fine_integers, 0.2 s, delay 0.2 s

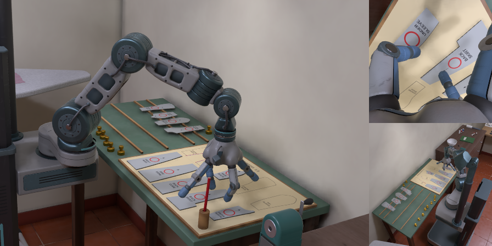R 370 -452 46, 0 -1 -100, 2 100 -1, 57, tips 0 -38 158, 124 0 138, 0 37 158, -124 0 139. Base. Camera -473 -1566 770, 50 79 -35, 86 -51 7
37024,-45232,4610,244,31369,-97,5671,0,-3822,15758,12384,0,13832,0,3750,15771,-12355,0,13859,0,0,0

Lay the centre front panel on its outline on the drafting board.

40521,-35822,4694,707,31299,26,5945,0,-3916,15754,12373,0,13845,0,3937,15798,-12305,0,13862,-2,0,3
